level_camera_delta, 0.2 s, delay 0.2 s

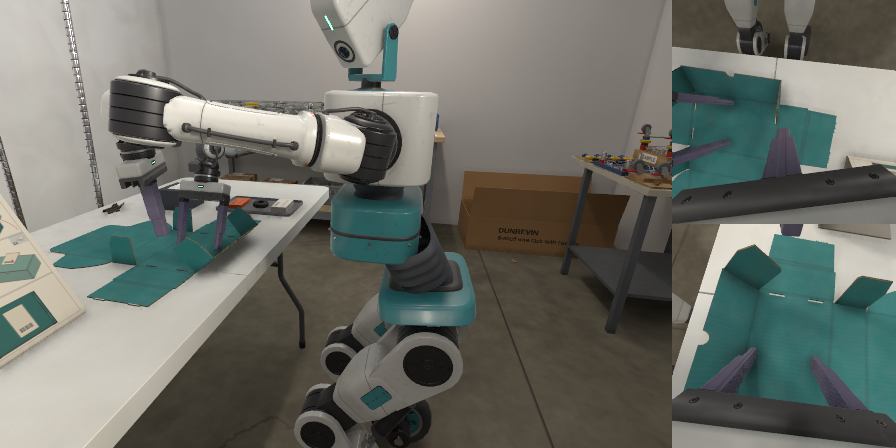R -367 398 957, -9 92 -37, -98 0 22, 100. L -385 301 795, 12 99 5, 6 4 -100, 0. Base. Camera 1157, 1 33 94, 100 -2 0

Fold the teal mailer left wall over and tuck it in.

R505520500501498499501 L485515443491436510500 B500500500
